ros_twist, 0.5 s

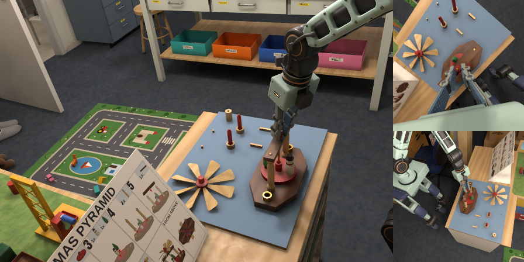R 470 98 192, 24 -9 -97, -46 -89 -3, 17. Camera 165 797 788, 52 -61 -60, -82 -55 -14

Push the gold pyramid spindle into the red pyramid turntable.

twist: {linear: {x: 0.001, y: -0.001, z: 0.003}, angular: {x: 0.00, y: -0.01, z: 0.00}}
gripper: {position: 0.034}
